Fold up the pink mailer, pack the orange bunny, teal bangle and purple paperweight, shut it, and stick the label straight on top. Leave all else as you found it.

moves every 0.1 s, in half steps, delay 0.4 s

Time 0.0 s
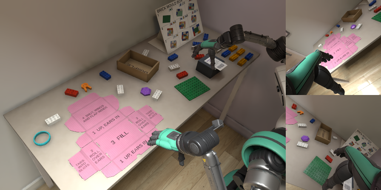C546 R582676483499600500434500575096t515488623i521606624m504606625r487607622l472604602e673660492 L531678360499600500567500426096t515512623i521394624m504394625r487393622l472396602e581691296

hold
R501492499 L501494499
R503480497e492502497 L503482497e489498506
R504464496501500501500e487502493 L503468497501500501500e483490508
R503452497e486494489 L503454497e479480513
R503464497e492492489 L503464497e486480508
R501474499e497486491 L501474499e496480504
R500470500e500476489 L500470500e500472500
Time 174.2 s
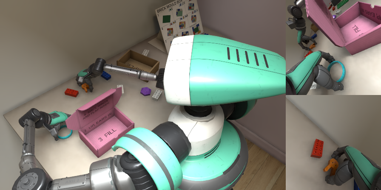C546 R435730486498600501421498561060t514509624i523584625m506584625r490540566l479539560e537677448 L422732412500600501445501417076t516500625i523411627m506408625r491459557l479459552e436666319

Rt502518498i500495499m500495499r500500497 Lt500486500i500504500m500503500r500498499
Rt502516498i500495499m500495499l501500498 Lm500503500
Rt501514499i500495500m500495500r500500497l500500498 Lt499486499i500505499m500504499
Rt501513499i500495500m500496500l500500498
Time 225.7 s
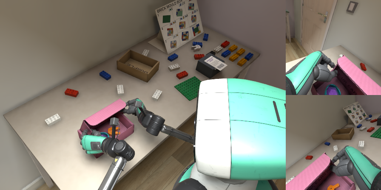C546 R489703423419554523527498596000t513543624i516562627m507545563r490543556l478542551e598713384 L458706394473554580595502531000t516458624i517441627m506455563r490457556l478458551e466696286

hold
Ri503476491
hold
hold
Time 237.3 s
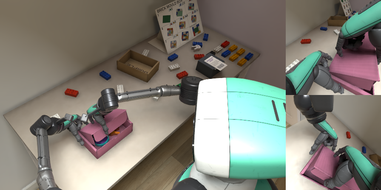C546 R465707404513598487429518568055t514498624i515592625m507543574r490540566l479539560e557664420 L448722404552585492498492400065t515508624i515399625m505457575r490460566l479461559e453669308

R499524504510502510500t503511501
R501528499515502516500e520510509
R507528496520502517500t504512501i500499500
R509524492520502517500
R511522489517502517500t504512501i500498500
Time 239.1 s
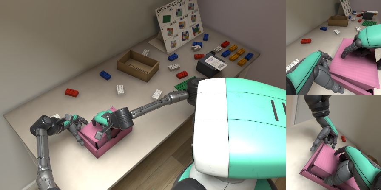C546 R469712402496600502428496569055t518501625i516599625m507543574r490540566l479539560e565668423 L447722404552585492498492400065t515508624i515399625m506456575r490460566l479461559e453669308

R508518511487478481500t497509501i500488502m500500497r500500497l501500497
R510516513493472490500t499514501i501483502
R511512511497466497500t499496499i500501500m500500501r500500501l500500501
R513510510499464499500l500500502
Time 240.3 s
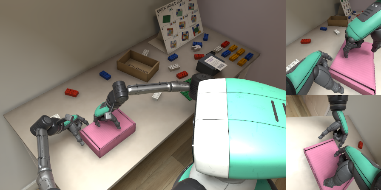C546 R474711409523597494405524522056t515498624i515594625m507543574r490540566l479539559e568665426 L448722404552585492498492400065t515508624i515399625m506456575r490460566l479461559e453669308

R503520506498486516500i501508499
R504526504498492524500i501508498
R506530503497496528500
R506524503498498518500
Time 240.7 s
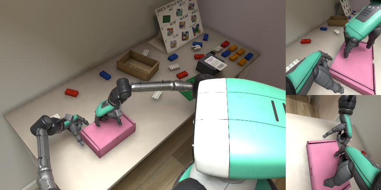C546 R474712412516599500401516498056t515498624i515594626m507543574r490540566l479539559e574666428 L448722404552585492498492400065t515508624i515399625m506456575r490460566l479461559e453669308

hold
Ri500497501
Ri499495501
R503514503499500501500t500502500 L500498503499498501500
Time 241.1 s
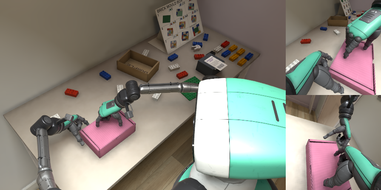C546 R474715413498600500400498492058t515498624i515597625m507543574r490540566l479539559e582670428 L448722404552585492498492400065t515508624i515399625m506456575r490460566l479461559e453669308

R503494503t500503501i499496501 L503490506499488507500
R504472504t500505501i500494501 L501478507498476513500
R515460513t500507501i500492501 L490460490500478520500
R529468522500502500500t501512501i501487501m500500497r500501498l500501498 L475446466500486528500
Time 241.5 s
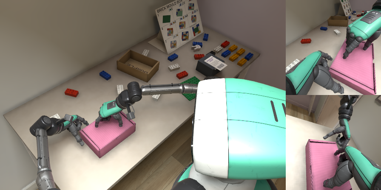C546 R474715412497600500400497492061t515496624i516599624m507543574r490540566l479539559e582670429 L447722404552585492498492400065t515508624i515399625m506456575r490460566l479461559e453669308

R536476529500504500500t500499500i500499500m499500500r500500501l501500500 L462442447498494530500
R538480530500506500500t500501499i500499499r500500501l500500501 L455448443498498527500e481458440
R536482531t500499499i500499499m500500502r500500501l500500501 L462464453498502524500
R536482531500504497500t500510500i500488500m500500499r500500498l500500499 L476476464500502520500t500498500i500502500
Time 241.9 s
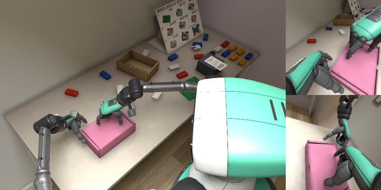C546 R477710415497600499400497492051t515502625i515591626m507543574r490540566l479539559e586668430 L446716403543590498512492401065t515508624i515399625m506456575r490460566l479461559e448665298

R538480530500504497500t500501500i500498500m500500501r499500500l501500500 L486486472500502517500
R538480530500504497500t500504500i500498500r500500501 L490488476500502517500t500498500i500504500
R536480529500504497500i500498500m500500501r500500501l500500501e532480505 L495488477500504514500t500497501i500505501m500500499
R536480531500504497500t500508499i501489499m500500498r500500498l500500499 L499490479500504514500t500491502i500510502m500501498r500500499l500500499
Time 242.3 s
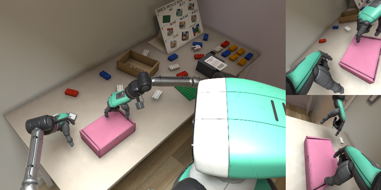C546 R483706420497600499400497495046t515504625i515588625m506543574r490540566l479539560e592666431 L438707394526596498515494401065t515508624i515399625m506456575r490460566l479461559e446659289

R538480530500504497500t500501500i500498500m501500500r499500500l499500500 L502492482501504513500t500496500i500503500m500501500r500500501l500500501
R535482527499504499500t500502500i500498500r500500501l501500500 L504494482501506513500i500503499
R524488519i499504500m500500501r500500501l500500501 L509494483501508510500t500501499m500500501r500500501l500500501
L514496486501508510500t500497499i500504500
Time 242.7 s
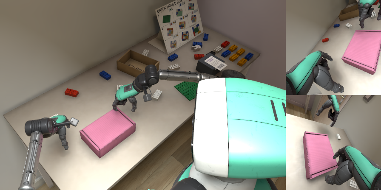C546 R491702427499600500400499498039t515509625i515583625m506543575r490540566l479539560e600663432 L435704388514599498514496401061t515505624i515403625m506456575r490460566l479461559e445656282

Rt500501500i500502500 L517498489501508507500t500491500i500506501
L521500490501510504500t500492501i500511501m500500499r500500499l500500499
L526500492501512504500t500499500i500501500m500499500
L530500493503512503500t500497500i500503500
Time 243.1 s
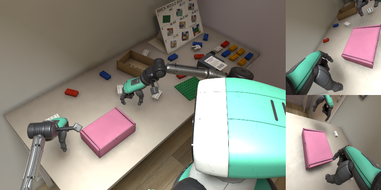C546 R498698432499600499400499501034t515512625i515578625m507543574r490540566l479539560e606660432 L436703384505600498510498401053t515501625i515409625m506457574r490460566l479461560e445655278

L521500496501508501500t500495499i500503499
Lt500495500i501508500m500500499
Lt501479498i502523497m500501497r500499498l500499498
Lt500498500i500501500m500501500r500500501l500500501
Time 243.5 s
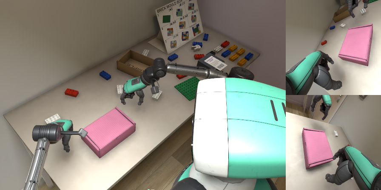C546 R498698432500600499400500501034t515513625i515580625m506543574r490540566l478539560e606660432 L440702382500600500502500400043t515494625i515416626m506456574r490460566l479461559e445655274

Lt499500500i500495500
Li499488501l500500501 B497494500
Lt500503500 B492484500
B487473500
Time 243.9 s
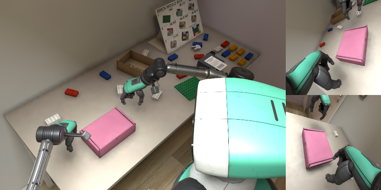C546 R498698432499600499400499501034t515513625i515580625m506543574r490540566l478539560e606660432 L442702382499600500500500400031t515486625i516425625m506456573r490460565l478461559e445655274

Ll501500500 B484466500
B483464500
B485468501
R496500499 B490477501
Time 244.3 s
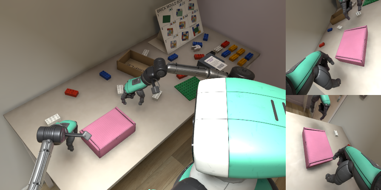C546 R500699433500600499400500501034t515513625i515580625m506543574r490540566l478539560e609660433 L444703382500600500500500400033t515486625i515420625m506457574r490460566l478461559e448655275

B495489500
hold
hold
hold
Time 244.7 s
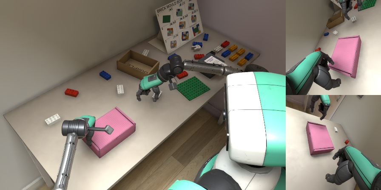C546 R517698439499600499400499501034t515513625i515580625m506543574r490540566l478539560e624660438 L461702388499600500500500400033t515486624i515420625m506457574r490460566l479461559e463655280

hold
hold
hold
hold
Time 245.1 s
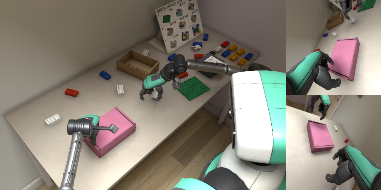C546 R519698439500600499400500500034t515513625i515580625m506543574r490540566l478539560e627660439 L463703389500600500500500400033t515486624i515420625m506457574r490460566l479461559e466655281

hold
R539492520500508506500t500501500
R580486542501514513500i500499500
R603484551503516517500
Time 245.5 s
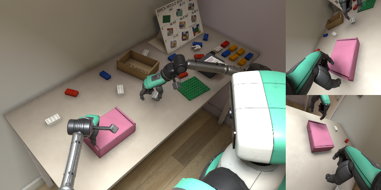C546 R519698440499600499400499501034t515513625i515580625m506543574r490540566l478539560e627660439 L463702389499600500500500400033t515486624i515420625m506457574r490460566l479461559e466655281

R601486549501516518500
R598488549501518516500t500505500i500495500m500500499r500500499l501500499
R596488549501518516500t500501500i500499500m500501500r501500500l501500500
R596488549503516514500t500504500i500496500m500500499r500500499l501500499
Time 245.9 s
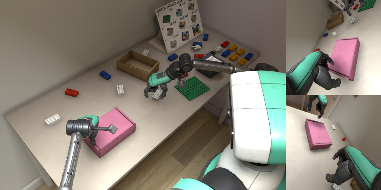C546 R529697445493600500400493507033t515514625i515580625m506543574r490540566l478539560e643656436 L463703389500600500500500400033t515486624i515420625m506457574r490460566l479461559e466655281

R597490551503516514500t500499500i500501500m500500501r500500501l500500501
R597492551504516516500l500500501
R596494549504518516500t500499500l500500501e550454437
R596496549504518516500e546476438
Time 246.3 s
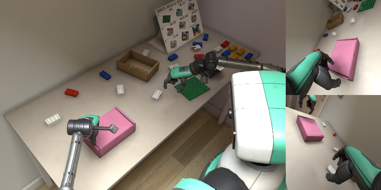C546 R547694454482598503403482518029t515516625i515577625m506543574r490540566l479539559e660647428 L463702389500600500500500400033t515486624i515420625m506457574r490460566l479461559e466655281

R596498549506516514500t500501500l500500499e540494441
R596498549506516514500e537512444
R597500548506516514500
R596498549507516516500i500499500
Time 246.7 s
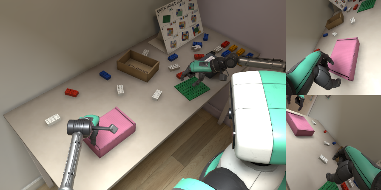C546 R568692465472596509409471529030t515516625i515578625m506543575r490540566l479539560e674635414 L463702389500600500500500400033t515486624i515420625m506457574r490460566l479461559e466655281

R597504548508516514500i499500500
R596506549510518513500t500505499i500496500m500500499r500500499e519562456
R596508549510518513500t500501500i500499500e513578459
R596508549510516513500t500505500i501496500e505580465 Le500500500
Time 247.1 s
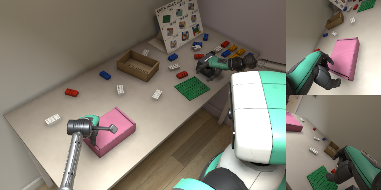C546 R588691476463591517417459539030t515516625i515578625m506543575r490540566l479539559e682637402 L463702389500600500500500400033t515486624i515420625m506457574r490460566l479461559e466655281

R594508548510516513500t499500500i500499500e497572475
R594510548510518513500t500499500i499500500m500500501e493562482
R596508549510518513500t500498500i500501500e486566489
R596510549511518511500t500499500e482562498
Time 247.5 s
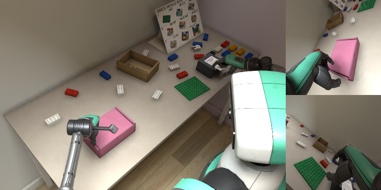C546 R611693489456585529429447547026t515519624i515576625m506543574r490540566l479539559e686654391 L463702389499600500500500400033t515486624i515420625m506457574r490460566l479461559e466655281

R589512545510516510500e480552505
R555506527506510506500e486532506
R518502510e494512500
R501498501501502499500e500500500
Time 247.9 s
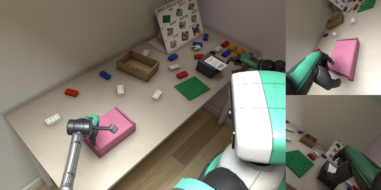C546 R628694498452579539439438550026t515519624i515575625m506543574r490540566l479539559e685664388 L463702389499600500500500400033t515486624i515420625m506457574r490460566l479461559e466655281

hold
R500498500
R499504501501502501500t500503500i500498500 L500500500t500498500i500502500
R496522510510504510500t500504500i500497500m500500499 L494498503500506500500t500495500i500504500r500500499
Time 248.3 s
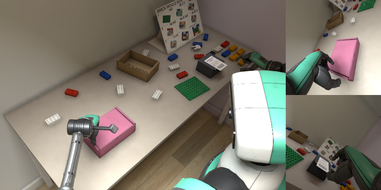C546 R641696504452574546446433552026t515518624i515575625m506543575r490540566l479539559e682672389 L463702389499600500500500400033t515486624i515420625m506457574r490460566l479461559e466655281

R491542517518506519500t501511498i501490498m500500497r500500498l500500498 L489498503500514500500t500498500i500502500
R486554522520506520500t500504500i500496500m500501500r500500501l501500500 L487498504499516499500t500497500i500503500
R479554527517504517500t500504500i500497500m500500501r500500501 L487498504499516499500t501489498i501511498m500500498r500500498l500500498
R476552529514502514500t500510498i500491498m500500499r500501499l500500499 L486498503499516501500t500496500i500505500m500499500r499500500l500501500
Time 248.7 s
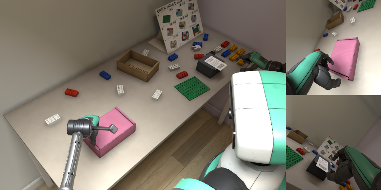C546 R641696505452574547447433552026t515519624i515575625m506543575r490540566l479539559e682672389 L463702389499600500500500400033t515486624i515420625m506457574r490460566l479461559e466655281

R473548529513500510500t499501500i499498500m500500501r500500501l500500501 L486500503499516501500
R471532531508500506500r500500501 L487498504499516499500t500492499i500508499m500500499r500500499l500500499
R470514532t500504500i500496500m500500499r500500499l501500500 L487498504499516499500t499497500i499503500m500500501r500500501l500500501
R469504531t500500501i500498501m500500501r499500500l500500501e493486532 L486498503500514500500t500497500i500504500
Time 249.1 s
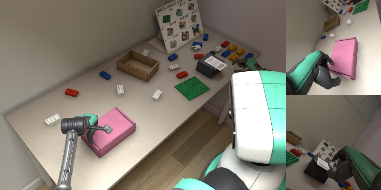C546 R636707510444559558459419543016t516526624i516569625m506544574r490540566l479539559e669689393 L460702390500600499488499401021t516478624i516429625m506457573r490460565l479461558e466656284

R471500528t501505499i501495499m500500499r500500499l500500499e507474530 L486498503499514501500t500501500m500500501l500500501
R484500515t500499501i500502501m500500501r500500501l500500501e507480518 L486498503499516501500t501490498i502510498m500500498r500499498l500499499
Rt500503500i500497500e503494506 L487498504499516501500t500497500i500503500m499500500r500499500l501500500
R500500500m500500501 L486496503500516500500i499503501m500500501
